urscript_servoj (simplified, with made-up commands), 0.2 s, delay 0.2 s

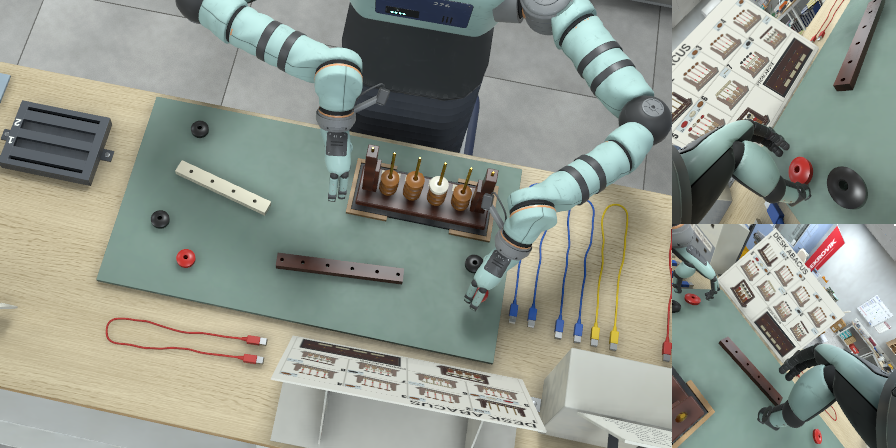R joints 129 63 -83 105 111 -90 93, 567 -89 1039, 0 0 -100, 99 12 0, 49, tips 13 8 104, 18 70 105, 3 71 106. L joints 93 65 -66 90 96 -69 47, 663 195 897, 0 0 -100, -93 37 0, 49, tips 13 -8 105, 18 -70 106, 4 -70 106. Torso joints 131. Base. Camera 1327 0 2583, -40 -5 -92, -18 98 3
right: servoj([2.2433, 1.0932, -1.4553, 1.8326, 1.9374, -1.5677, 1.6289])
right: rq_move(99)
right: set_thumb([0.013, 0.008, 0.104])
right: set_index([0.018, 0.070, 0.105])
right: set_middle([0.003, 0.071, 0.106])
left: servoj([1.6178, 1.1395, -1.1471, 1.5669, 1.6723, -1.2080, 0.8119])
left: rq_move(98)
left: set_thumb([0.013, -0.008, 0.105])
left: set_index([0.018, -0.070, 0.106])
left: set_middle([0.004, -0.070, 0.106])
set_torso([0.131])
set_base([0.000, 0.000, 0.0000])

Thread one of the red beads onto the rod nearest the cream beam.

right: servoj([2.0510, 1.2365, -1.4225, 1.7884, 1.8172, -1.4216, 1.3660])
left: set_thumb([0.013, -0.007, 0.105])
